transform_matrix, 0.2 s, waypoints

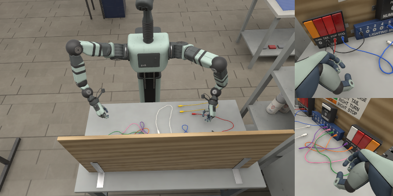R 403 -286 147, -11 41 -91, 97 26 0, 10, tips 14 24 91, 14 55 92, 5 37 62, -8 34 55. L 416 370 74, 14 -53 -83, -95 -31 4, 10, tips 15 -23 90, 15 -55 92, 5 -37 63, -8 -34 55. Base. Camera 1077 -1 1247, -59 -1 -81, 2 100 -3
right matrix: -0.235 0.965 -0.112 0.403 0.875 0.261 0.407 -0.286 0.422 -0.002 -0.906 0.147; gripper: 0.010; thumb: 0.014 0.024 0.091; index: 0.014 0.055 0.092; middle: 0.005 0.037 0.062; ring: -0.008 0.034 0.055
left matrix: 0.286 -0.948 0.138 0.416 -0.785 -0.315 -0.533 0.370 0.549 0.044 -0.835 0.074; gripper: 0.010; thumb: 0.015 -0.023 0.090; index: 0.015 -0.055 0.092; middle: 0.005 -0.037 0.063; ring: -0.008 -0.034 0.055
base: 0.000 0.000 0.000

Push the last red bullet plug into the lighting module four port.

right matrix: -0.235 0.965 -0.112 0.403 0.876 0.260 0.407 -0.286 0.422 -0.002 -0.907 0.147
left matrix: -0.114 -0.992 -0.057 0.338 -0.843 0.127 -0.523 0.347 0.526 -0.012 -0.850 0.039; gripper: 0.011; index: 0.015 -0.056 0.092; ring: -0.008 -0.034 0.056
base: 0.000 0.000 -0.001
